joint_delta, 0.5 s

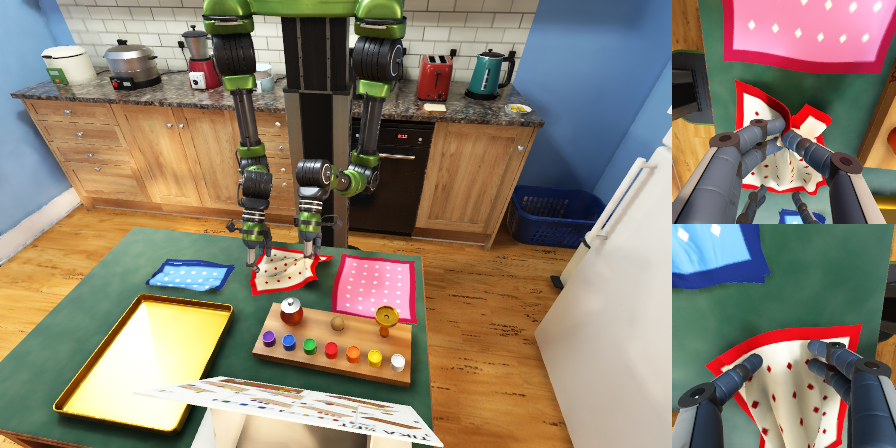R joints -24 3 115 -17 -83 -157, 493 -70 832, -2 0 -100, -100 4 2, 49, tips 0 -32 145, 12 34 146, -12 33 146. L joints -21 4 122 -13 -87 -164, 489 88 876, 0 0 -100, 100 -2 0, 0, tips 0 5 142, 12 -7 145, -12 -6 145. Torso joints 561. Base. Camera 1143 258 1534, -77 -12 -63, -15 99 0

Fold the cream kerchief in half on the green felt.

R502510487508505489485t500506500i500491501m500492501 Lt500482489i500516492m500516492 B500500500
